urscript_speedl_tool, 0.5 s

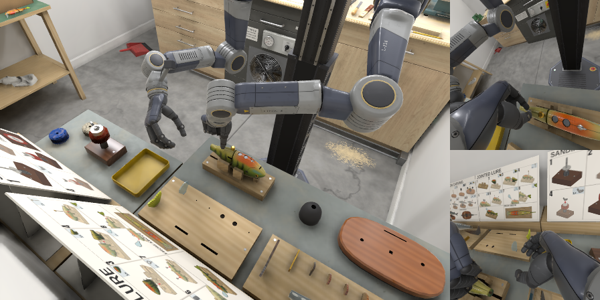R -134 583 561, 62 67 -41, -55 0 -84, 38, tips 15 20 124, 21 73 125, 4 73 125, -13 74 121, -28 76 110. L 3 592 554, 3 99 -16, 15 -16 -97, 0, tips 14 -38 124, 16 -57 125, 7 -45 63, -10 -43 57, -22 -42 51. Base. Camera 1569, 1 75 66, 100 -2 0

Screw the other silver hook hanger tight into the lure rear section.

speedl(in_tool([0.001, 0.000, 0.000, 0.00, 0.00, 0.00]), a=5) # right
rq_move(153) # right
set_thumb([0.000, 0.000, 0.000]) # right
set_index([0.000, 0.000, 0.000]) # right
set_middle([0.000, 0.000, 0.000]) # right
set_ring([0.000, 0.000, 0.000]) # right
set_little([0.000, 0.000, 0.000]) # right
speedl(in_tool([-0.002, 0.003, -0.001, -0.12, 0.40, -1.94]), a=5) # left
rq_move(236) # left
set_thumb([0.000, 0.005, 0.000]) # left
set_index([-0.002, -0.004, 0.002]) # left
set_middle([0.000, 0.003, 0.012]) # left
set_ring([0.000, 0.004, 0.011]) # left
set_little([0.000, 0.003, 0.011]) # left
set_base([0.000, 0.000, 0.000])
